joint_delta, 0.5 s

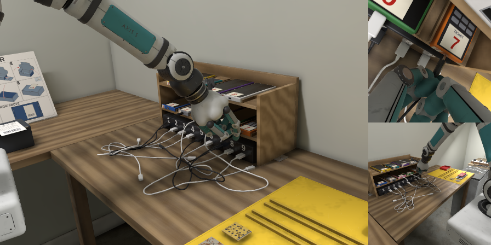R joints 5 22 109 -8 15 103, 700 -61 85, 56 -8 -83, -19 -98 -3, 5, tips 0 -5 144, -21 7 90, 5 12 148, 13 3 115, 10 -8 116. Torso joints 549. Base. Camera 165 -793 459, 45 83 -34, 86 -50 -7

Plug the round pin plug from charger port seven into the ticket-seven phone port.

R497503498474496525495t500506497i501499502m500495498r499495496l502503496 B500500500
